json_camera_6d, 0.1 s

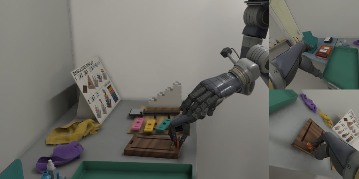R 175 211 1497, -5 94 34, -96 -15 25, 2, tips 15 36 124, 24 52 126, 6 53 125, -10 43 56, -22 42 51. L 181 60 1061, -44 84 33, 75 15 64, 96, tips 15 12 123, 21 -106 124, 4 -106 125, -13 -107 122, -28 -104 102. Base. Camera 1438, -4 -97 -26
{"right": {"position": [0.175, 0.211, 1.497], "rotation": [-0.289, 0.313, -0.905, -0.956, -0.147, 0.254], "gripper": 0.002, "thumb": [0.015, 0.036, 0.124], "index": [0.024, 0.052, 0.126], "middle": [0.006, 0.053, 0.125], "ring": [-0.010, 0.043, 0.056], "little": [-0.022, 0.042, 0.051]}, "left": {"position": [0.181, 0.060, 1.061], "rotation": [-0.488, -0.527, 0.696, 0.754, 0.147, 0.640], "gripper": 0.096, "thumb": [0.015, 0.012, 0.123], "index": [0.021, -0.106, 0.124], "middle": [0.004, -0.106, 0.125], "ring": [-0.013, -0.107, 0.122], "little": [-0.028, -0.104, 0.102]}, "base": [0.000, 0.000, 0.000]}

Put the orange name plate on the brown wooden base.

{"right": {"position": [0.175, 0.211, 1.496], "rotation": [-0.289, 0.313, -0.905, -0.956, -0.147, 0.254], "gripper": 0.006, "thumb": [0.015, 0.033, 0.124], "index": [0.025, 0.058, 0.127], "middle": [0.006, 0.057, 0.125], "ring": [-0.010, 0.043, 0.056], "little": [-0.021, 0.041, 0.051]}, "left": {"position": [0.181, 0.060, 1.061], "rotation": [-0.488, -0.526, 0.696, 0.754, 0.147, 0.640], "gripper": 0.096, "thumb": [0.015, 0.012, 0.123], "index": [0.021, -0.106, 0.124], "middle": [0.004, -0.106, 0.125], "ring": [-0.013, -0.107, 0.122], "little": [-0.028, -0.104, 0.102]}, "base": [0.000, 0.000, 0.000]}
